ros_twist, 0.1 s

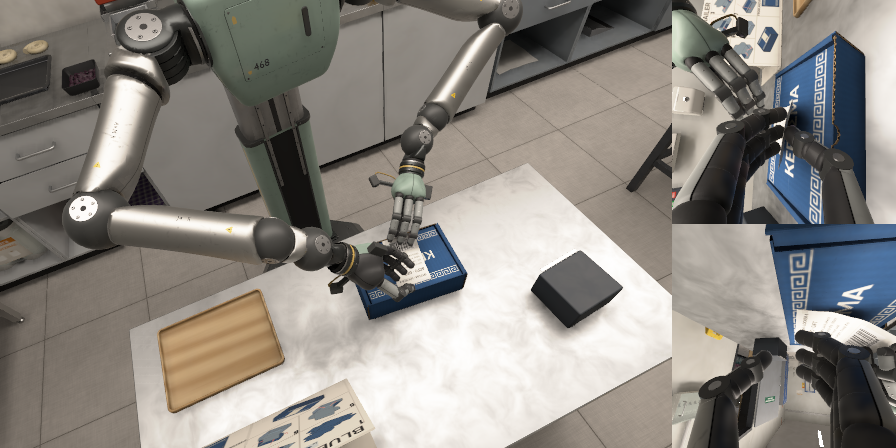R 588 -22 136, 30 66 -69, -95 30 -12, 26, tips 0 -23 145, 23 21 146, 0 21 146, -23 21 146. L 489 44 113, 61 -66 -43, -47 12 -87, 0, tips 0 9 145, 23 -6 146, 0 -6 147, -23 -10 146. Base. Camera 896 -281 867, -56 24 -80, 52 85 -11

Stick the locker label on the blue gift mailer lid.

right_twist: {linear: {x: 0.005, y: 0.009, z: 0.000}, angular: {x: 0.00, y: 0.00, z: 0.00}}
right_gripper: {position: 0.026}
right_thumb: {thumb_x: 0.000, thumb_y: 0.000, thumb_z: 0.000}
right_index: {index_x: 0.000, index_y: 0.000, index_z: 0.000}
right_middle: {middle_x: 0.000, middle_y: 0.000, middle_z: 0.000}
right_ring: {ring_x: 0.000, ring_y: 0.000, ring_z: 0.000}
left_twist: {linear: {x: 0.004, y: 0.008, z: -0.005}, angular: {x: 0.00, y: 0.00, z: 0.00}}
left_gripper: {position: 0.000}
left_thumb: {thumb_x: 0.000, thumb_y: 0.000, thumb_z: 0.000}
left_index: {index_x: 0.000, index_y: 0.000, index_z: 0.000}
left_middle: {middle_x: 0.000, middle_y: 0.000, middle_z: 0.000}
left_ring: {ring_x: 0.000, ring_y: 0.000, ring_z: 0.000}
cmd_vel: {linear: {x: 0.000, y: 0.000}, angular: {z: 0.00}}
